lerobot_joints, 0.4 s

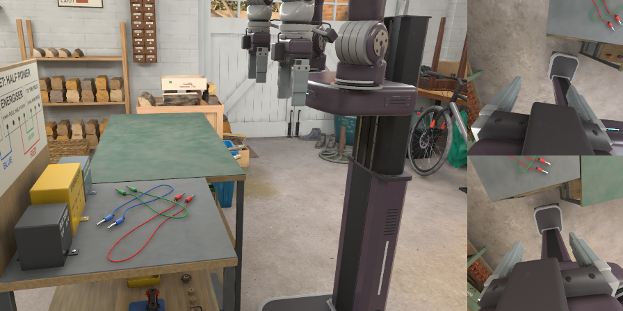R joints -42 6 12 121 0 42 42, 282 7 397, 0 1 -100, 0 -100 -1, 94. L joints 29 -2 14 133 0 35 -29, 272 301 386, 0 1 -100, 0 -100 -1, 94. Torso joints 877. Base. Camera 539 1105 517, -16 -94 -31, -99 17 2
{"right_j1.pos": -42.0, "right_j2.pos": 5.9, "right_j3.pos": 11.8, "right_j4.pos": 120.7, "right_j5.pos": 0.0, "right_j6.pos": 41.7, "right_j7.pos": 42.1, "right_grip.pos": 100, "left_j1.pos": 29.1, "left_j2.pos": -1.8, "left_j3.pos": 13.6, "left_j4.pos": 132.8, "left_j5.pos": 0.1, "left_j6.pos": 35.4, "left_j7.pos": -29.2, "left_grip.pos": 100, "t1.pos": 876.8, "forward.pos": 0.0, "left.pos": 0.0, "turn_left.pos": 0.0}

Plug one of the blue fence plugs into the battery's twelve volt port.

{"right_j1.pos": -41.9, "right_j2.pos": 5.8, "right_j3.pos": 11.8, "right_j4.pos": 120.8, "right_j5.pos": 0.0, "right_j6.pos": 41.7, "right_j7.pos": 41.9, "right_grip.pos": 100, "left_j1.pos": 28.9, "left_j2.pos": -1.9, "left_j3.pos": 13.6, "left_j4.pos": 132.9, "left_j5.pos": 0.0, "left_j6.pos": 35.5, "left_j7.pos": -29.0, "left_grip.pos": 100, "t1.pos": 876.8, "forward.pos": 51.7, "left.pos": 90.7, "turn_left.pos": 0.2}
